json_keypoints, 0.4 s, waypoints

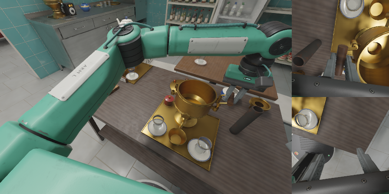R 334 -325 1001, 0 0 -100, 25 -97 0, 70. L 505 -210 957, -1 -4 -100, 28 96 -4, 19. Base. Head 15 46. Camera 132 18 1277, 67 18 -72, 26 -96 0
{"right": {"points": [333.6, -324.3, 1121.1, 322.5, -280.9, 1001.0, 345.5, -368.3, 1001.3]}, "left": {"points": [505.6, -205.0, 1077.2, 510.1, -191.2, 956.5, 499.4, -228.2, 958.0]}, "base": [0.0, 0.0, 0.000], "head": [0.266, 0.800]}

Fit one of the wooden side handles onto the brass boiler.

{"right": {"points": [333.8, -323.8, 1121.5, 322.7, -280.5, 1001.4, 345.7, -367.9, 1001.7]}, "left": {"points": [506.1, -204.3, 1074.2, 508.9, -195.6, 953.7, 501.3, -222.0, 954.8]}, "base": [0.0, 0.1, 0.000]}
